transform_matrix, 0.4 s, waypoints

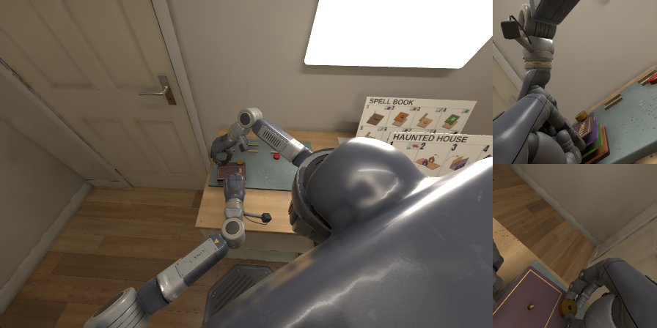R 495 -277 71, 0 0 -100, 60 80 0, 12, tips 14 34 123, 24 61 124, 6 60 124, -10 40 61, -21 40 55. L 380 -271 52, 52 -44 -73, -56 47 -68, 0, tips 21 -44 80, 18 -47 124, 6 -43 74, -10 -40 66, -22 -39 60. Base. Head -41 52. Camera 89 -52 628, 46 -41 -79, -66 -75 0
right matrix: -0.796 0.605 0.001 0.495 0.605 0.796 0.001 -0.277 0.000 0.001 -1.000 0.071; gripper: 0.012; thumb: 0.014 0.034 0.123; index: 0.024 0.061 0.124; middle: 0.006 0.060 0.124; ring: -0.010 0.040 0.061; little: -0.021 0.040 0.055
left matrix: -0.642 -0.561 0.523 0.380 -0.767 0.470 -0.437 -0.271 -0.001 -0.682 -0.732 0.052; gripper: 0.000; thumb: 0.021 -0.044 0.080; index: 0.018 -0.047 0.124; middle: 0.006 -0.043 0.074; ring: -0.010 -0.040 0.066; little: -0.022 -0.039 0.060
base: 0.000 0.000 0.000
head: -0.720 0.902

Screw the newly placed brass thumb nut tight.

right matrix: -0.106 0.994 -0.002 0.493 0.994 0.106 0.003 -0.274 0.003 -0.002 -1.000 0.068; gripper: 0.000; thumb: 0.016 0.046 0.119; index: 0.023 0.052 0.122; middle: 0.006 0.054 0.122; ring: -0.010 0.040 0.058; little: -0.022 0.041 0.052
left matrix: -0.641 -0.566 0.519 0.381 -0.768 0.469 -0.436 -0.271 0.003 -0.678 -0.735 0.052; index: 0.017 -0.048 0.124; little: -0.022 -0.039 0.061
head: -0.706 0.901
